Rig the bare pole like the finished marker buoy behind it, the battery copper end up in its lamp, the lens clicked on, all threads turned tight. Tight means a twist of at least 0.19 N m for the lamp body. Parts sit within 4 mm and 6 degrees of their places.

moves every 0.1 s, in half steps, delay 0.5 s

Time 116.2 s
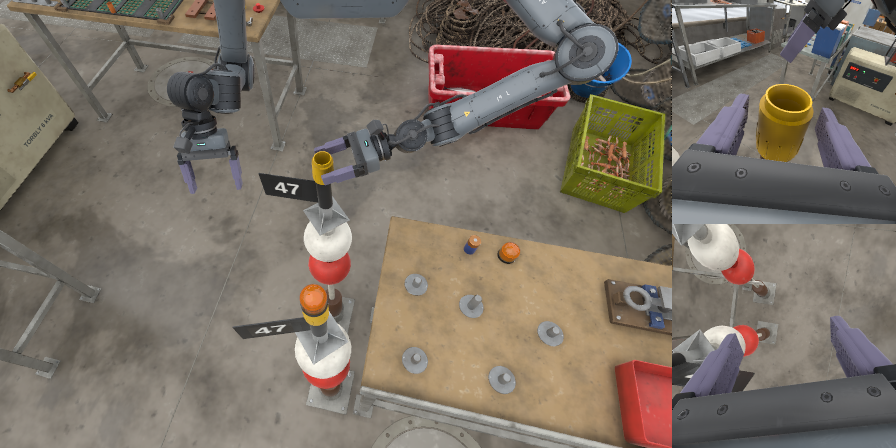C559 R433677380505590458400501490094e431672478 L491673393405520478477500597072e620617414

L498506499507500465500e476444467
L500506500509500466500
L500504500507500465500
L502504501507500465500
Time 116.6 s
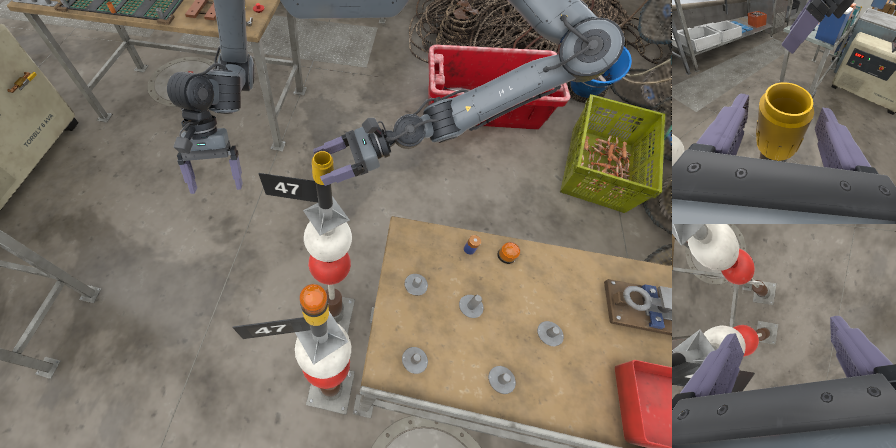C559 R433677380505590458400501490094e431672478 L491674393408531478477500597072e620614412

L503504499507500465500
L503506499507500465500
L502504501507500465500e426438467
L502504501507500465500
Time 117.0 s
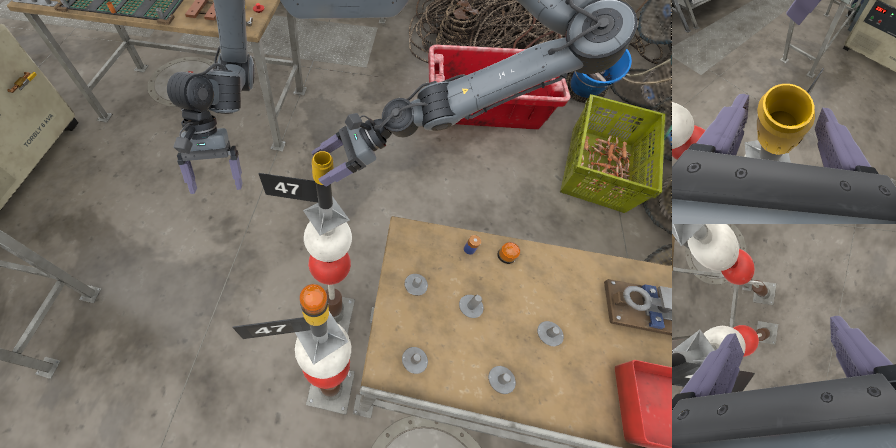C559 R433677380505590457400501490094e431672478 L491675393419555481477500597072e616602406

L503502499508500463500
L503502502508500463500
L504502500507500465500
L504502500507500465500
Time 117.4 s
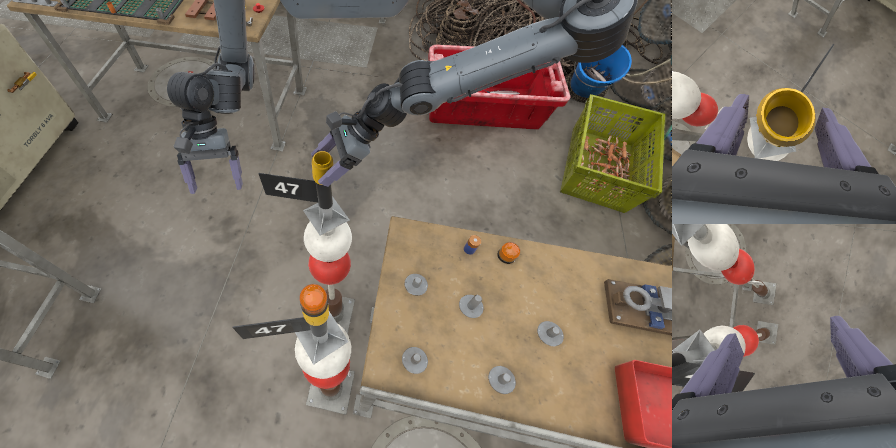C559 R433677380505590458400501490094e431672478 L491676393436576485477500597072e605590398

L503502502507500465500
L503500502507500465500
L504500500507500465500
L504498500507500469472
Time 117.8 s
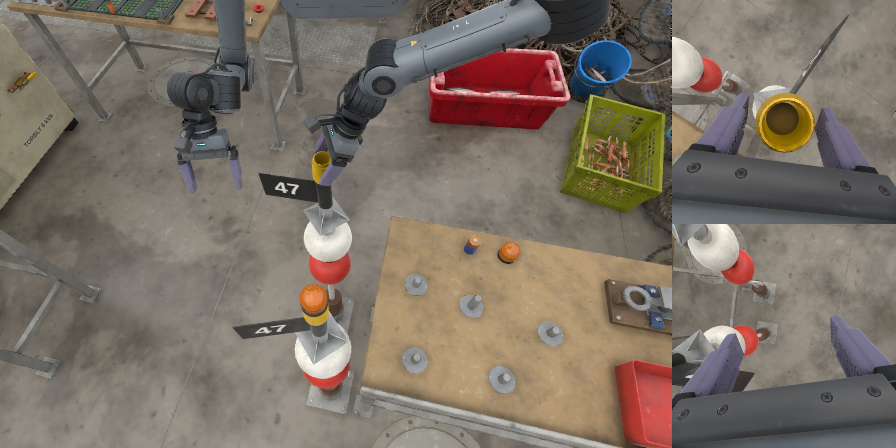C559 R432677380505590457400500490094e431673478 L492677393459591490477500597072e588578393

L503498502506500475500
L502500501504498486500
L500500500501500494500
hold
